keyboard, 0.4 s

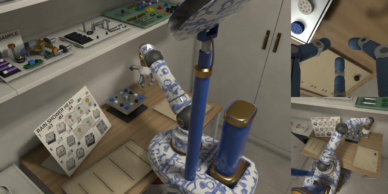R -19 973 1487, -1 100 0, 59 0 81, 32, tips 0 -25 146, 21 12 147, -21 12 147. Base. Camera 1118, -1 59 81, 100 2 0

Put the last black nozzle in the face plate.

> d88 f19 w18 q1
